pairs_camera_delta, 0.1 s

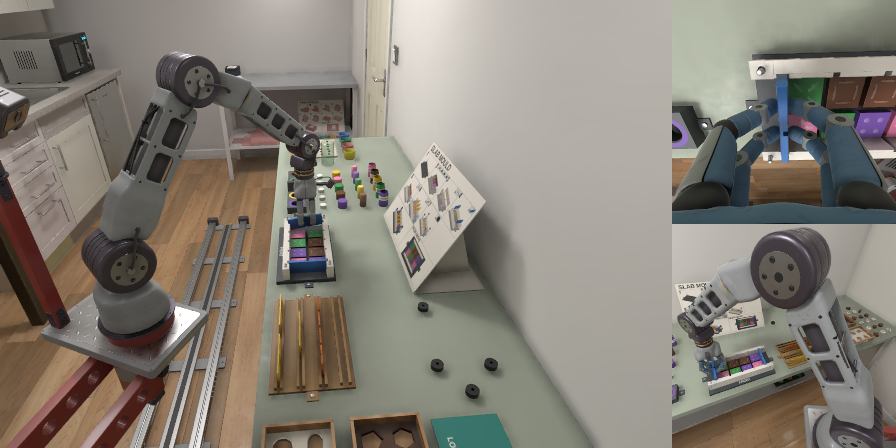R -92 -14 1321, 1 86 50, 8 50 -86, 7, tips 19 -12 147, 18 11 147, -18 12 146, -18 -11 147. Base. Camera 708, -1 -86 -50

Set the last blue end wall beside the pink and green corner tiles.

position x=-1 y=+1 z=+1 rotation rx=-0.2 ry=-0.5 rz=+0.7 grip=-7 thumb thumb_x=+0 thumb_y=+2 thumb_z=-1 index index_x=+0 index_y=-5 index_z=-2 middle middle_x=+1 middle_y=-2 middle_z=+0 ring ring_x=+1 ring_y=+5 ring_z=-1 | base forward=+0 left=+0 turn_left=+0.0
